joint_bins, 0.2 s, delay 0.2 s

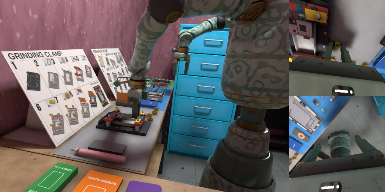R joints 99 14 -115 93 -109 77 -125, 446 -44 149, 0 0 -100, 0 -100 0, 110. L joints 62 77 -100 104 -127 61 51, 327 433 16, 0 0 -100, 53 -85 1, 26. Torso joints 389. Base. Camera -208 950 310, 67 -70 -27, -71 -70 7

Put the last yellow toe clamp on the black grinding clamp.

128 128 128 128 128 128 128 255 127 128 128 128 128 127 128 20 128 128 128 128
